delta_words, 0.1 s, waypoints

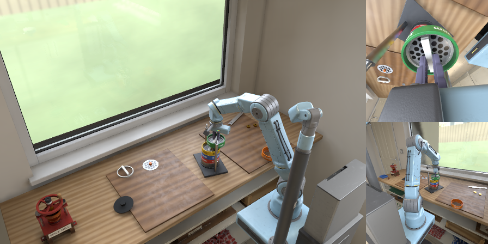R 170 1055 1400, 0 100 -1, 91 0 -42, 10. Base. Camera 1241, 0 56 83, 100 1 0

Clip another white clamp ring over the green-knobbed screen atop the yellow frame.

R left 20 down 2 near 6 ccw 1 close 10 B500500500
